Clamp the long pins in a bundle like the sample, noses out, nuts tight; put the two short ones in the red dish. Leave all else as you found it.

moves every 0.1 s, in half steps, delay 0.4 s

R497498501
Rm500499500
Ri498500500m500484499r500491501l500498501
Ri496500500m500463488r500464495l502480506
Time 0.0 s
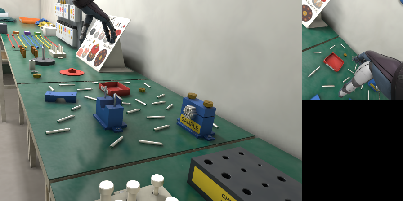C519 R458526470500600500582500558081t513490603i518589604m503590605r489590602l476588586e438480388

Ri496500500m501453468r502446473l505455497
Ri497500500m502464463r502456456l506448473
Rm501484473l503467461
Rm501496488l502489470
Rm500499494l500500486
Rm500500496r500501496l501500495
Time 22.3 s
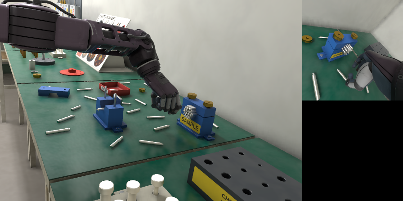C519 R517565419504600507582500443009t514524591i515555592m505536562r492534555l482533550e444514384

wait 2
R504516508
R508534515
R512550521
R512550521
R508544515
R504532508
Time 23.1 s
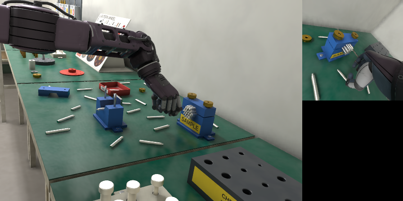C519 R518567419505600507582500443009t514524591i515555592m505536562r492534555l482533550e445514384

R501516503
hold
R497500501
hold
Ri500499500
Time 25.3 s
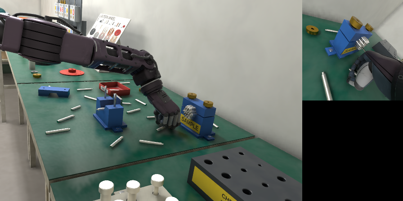C519 R521579423505600507582500443000t514530589i516544591m505536560r492534553l482533548e445521393

R458410499493438502500
R456412500491426503500m500500498r500501498l500501498e479458423
R458416501491422503500e477462431
R471424505489420501500e482472452
R494432511489418501500m500501499r500501499l500501499e490478480
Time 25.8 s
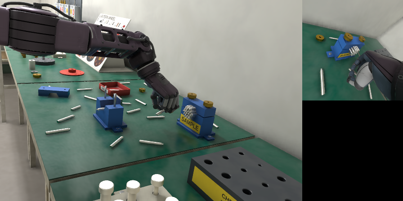C519 R517564423503600506592499461000t515530589i516544591m505536556r492533550l482533545e444515384

R506448515490416499500
R497474514491418497500
R472492508491418495500
R446498499492416493500m500501499r499501499
R429498493494416492500
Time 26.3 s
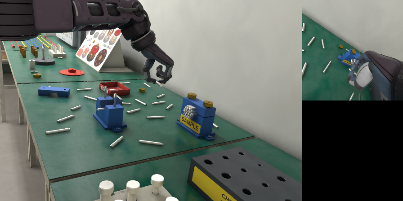C519 R511545423501600497596500528000t515530589i516544591m505537554r492535548l482535543e440507370

R421500490494416492500
R419500490495418490500
R419502490495418490500
R417506489497418491500
R415512488499418491500
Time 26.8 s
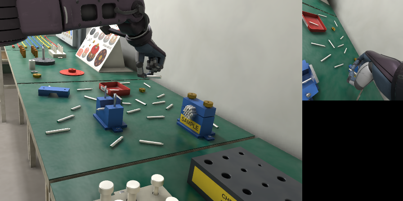C519 R501543424510599494554499584000t515530589i516544591m505538552r491536547l482535543e437508363

R417524489501420492500e479506474
R421542490501422492500e482506477
R435556493502432494500
R453564497501446496500
R472556501501462498500
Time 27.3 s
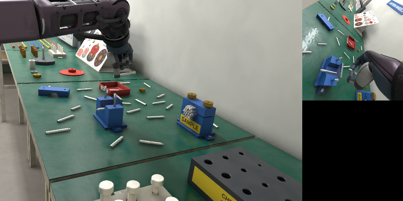C519 R481545421521598503487499599000t515530589i516544591m505538552r491536547l482535543e431511353

R488540504501480498500
R497524503500492500500
R501512503
R499506502498498499500
R499504502
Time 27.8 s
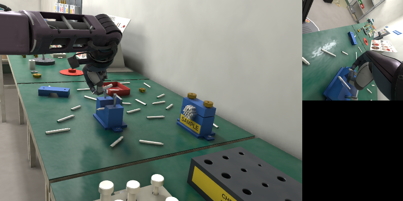C519 R469558421521597515443500582000t515530589i516544591m505538552r491536547l482535543e429514350

hold
hold
hold
R501508504t502514493i503486489
R504518506t502509496i502490493
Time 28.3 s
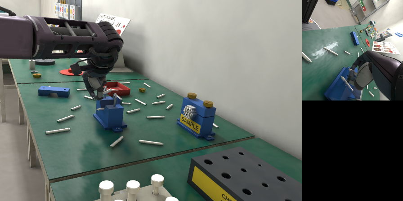C519 R470561421521597515441500581000t515530589i516544591m505538552r491536547l482535543e430515351

R508522507t501506498i501493495
R508518507500498500500t501504499i501494496
R503512505t501502499i500496497
R501506503i498497498m500499501
R499502502t501501500i499498499m500499502r500500501l500500501
R499502502m500499503r500500502l500499502
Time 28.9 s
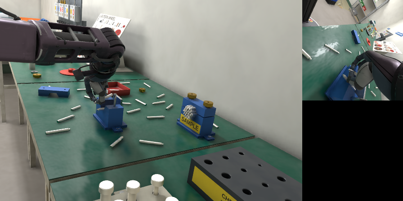C519 R471564422521597515441500581000t514529590i519543591m505538552r491536547l482535543e431516352

Rt500501500i499499499m500500503r500499503l501499503
Rt500501500i500499499m500500503r500499503
Rm500500503r500499503l501499502
Rt499500499m500500503l500499502
Ri500499499r500500502
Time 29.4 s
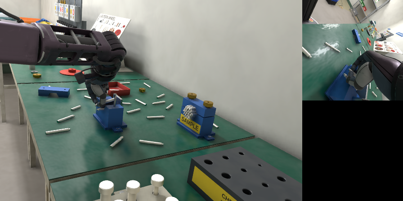C519 R471566422521597515440500580000t515528591i516544592m505537555r491536548l482534544e431516353

Rt499500500i500499500m500500501r500500501
R499502502t500500501i500499500m500500499r500500499l500501499
Rt500497501i500502500
Rt500495500i499505500
R497494501t499491500i499510500m500500501r500500501l501500501
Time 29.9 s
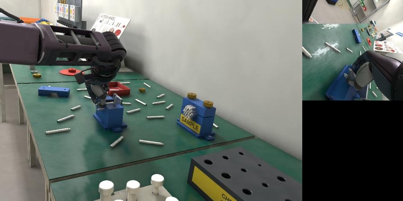C519 R471566422521597515441500580000t515529590i516545592m505537559r491534552l482533547e431516353

R492480497t498491501m500500502l501499502
R491456501499506502500t498493500m500499503r500500502l501499503
R495432509499518504500t499500500m500500503r500500502
R512428534496536505500t500504500m500500503
R533440564496552507500r500500502l500500501
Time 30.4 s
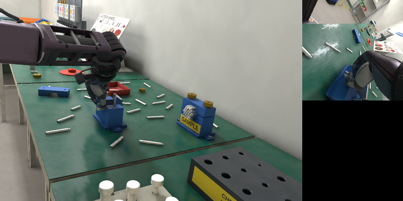C519 R471565422521597515440500580008t516523590i515552592m505537558r491534552l482534546e431516353

R551464587496566511500l500500501
R557482593498574512500
R556492591500576513500
R553498587501576511500
R555500588503578511500e530470582
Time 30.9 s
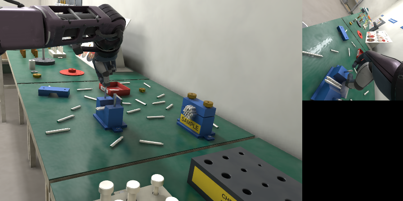C519 R475551430520598507465500594010t514523591i515555592m505536562r492534555l482533549e433513355

R555504588504578512500
R555514586505574510500
R551532580506570508500
R543548567506560506500
R532558551505548504500
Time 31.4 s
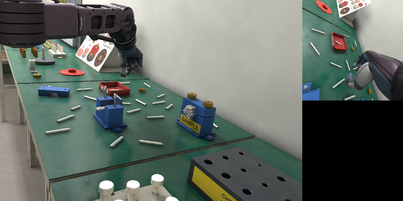C519 R489550452509600497529500596009t515524591i515555592m505537562r492534555l482533550e442510374

R517556531504532501500
R507540517502516501500
R500522506502508501500
R499512504
R497508501
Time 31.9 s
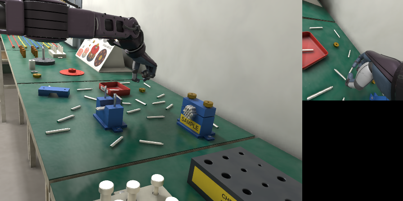C519 R499560469500600499572500569009t515524591i515555592m505537562r492534555l482533550e446510395

R497504501
hold
hold
R494518506
R490538511
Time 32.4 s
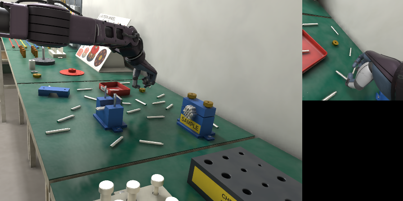C519 R500565470500600500576500565009t515524591i515555592m505537562r492534555l482533550e446513399

R487552515e498516512
R485554512e500520513
R489544509e499516510
R492534506e499518508
R495516503
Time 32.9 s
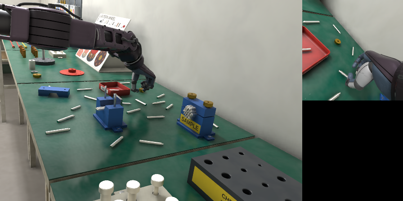C519 R499570472500600500576500565009t515524591i515555592m505537562r492534555l482533550e446515400

hold
hold
Rt500504499i500495500
Rt500504500
hold
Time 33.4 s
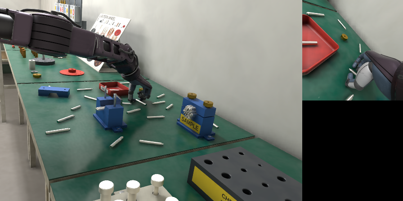C519 R497578473500600501576500565009t515524591i515555591m505537562r492534555l482533550e445519402

Rt500502500i501495500
hold
Rt500502500i501496501
R497500501t500497500i500496500
Ri500495500
Ri500495500
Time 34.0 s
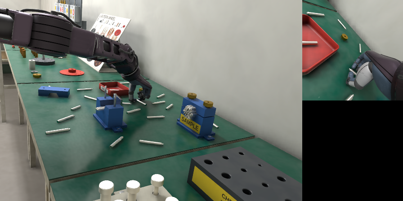C519 R497578473500600500576500565003t515528591i515550591m505537562r492534555l482533550e445519402

Rt501508497i501495497m500500499r500500499
Rt502517492i503489492m500500497r500500498l500500498
Rt503522488i504485487l501500498
R498498499t502519489m500500497r500500498
R498486499t502519489i504483486m500500497r500500498l501501498
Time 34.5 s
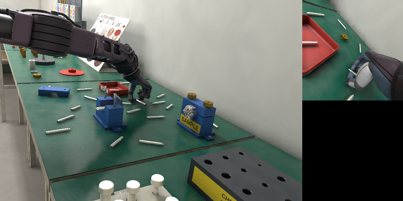C519 R497578474500600501576500565002t515526590i516544592m505537562r492534555l482533550e445519402

R497466497r500500498
R491438489499490497500m500500497r500500498l500500498
R483418475495476496500
R474402458494458494500m500500497r500500498l500500498
R467400442494444492500
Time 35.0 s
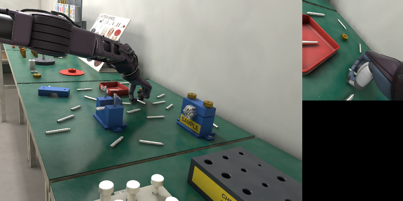C519 R497578473500600500576500565000t515530589i516544591m506537558r492534553l483533548e445519402

R457414427495432490500
R451438414493428489500m500501498r500501498l500501499
R446464404494424487500
R443482399496424488500e469504405
R442496396498424487500e462506407
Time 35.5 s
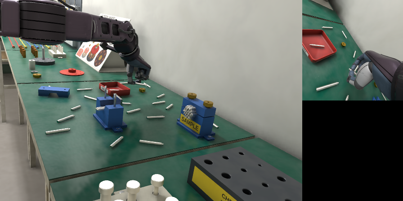C519 R493558465504600497557500582000t515531590i516544591m506537554r492534550l482533545e445510389

R442500396500426487500t502518489r500501499l500501499
R443508394501430490500
R446516397503438491500
R457534420503450492500
R472548444501464496500
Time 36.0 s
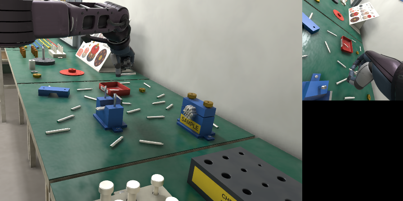C519 R481550442517598500498500600000t515531590i516544591m506538552r492535548l482534544e438509365

R490546473501478498500
R501532492500490500500
R504518501
R501508503
R499504502
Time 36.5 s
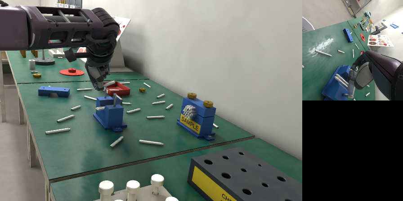C519 R470555420523597512452500588000t515531590i516544591m506538552r492536547l482535543e428513349

hold
R499500502
hold
hold
hold
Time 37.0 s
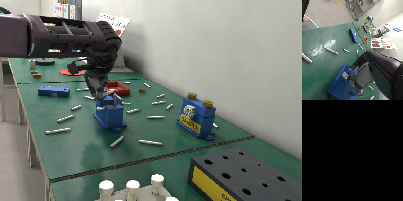C519 R471560419522597514448500585000t515531590i516544591m506538552r492536547l482535543e429514349

R499510508t501514492i503486489
R502520513500498500500t500509496i502490493r499501499
R501522515t500506498i502492495
R502518513t500504499i501494496
R501512509t500502499i501496497
R501508504t500502499m500500501r500499501
Rt500501500i501497498m500500502l500499501
